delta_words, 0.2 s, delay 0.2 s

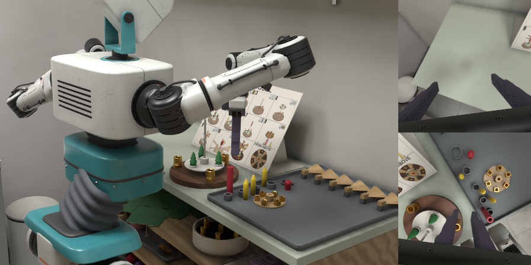R 117 487 1517, 0 100 0, -7 0 -100, 31. L -286 460 1931, 24 87 44, 88 0 -48, 128. Base. Camera 618, 1 28 96, 100 -2 0

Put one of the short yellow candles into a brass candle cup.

R right 86 down 14 away 16 tipaway 0 close 3 L right 0 tipaway 0 B500500500
